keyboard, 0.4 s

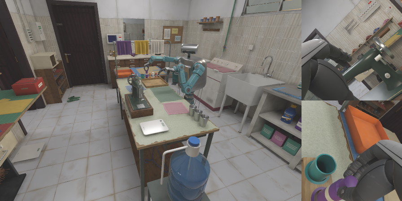R -64 614 2249, 0 100 -2, -90 1 43, 20, tips 16 28 124, 21 60 125, 4 64 125. L 141 475 1533, -60 77 -21, 73 64 25, 96, tips 15 12 123, 21 -106 124, 4 -106 125. Base. Camera 1576, 0 46 89, 100 -1 0

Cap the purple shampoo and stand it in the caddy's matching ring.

R> d1 f9 s3 i1 j1 x15
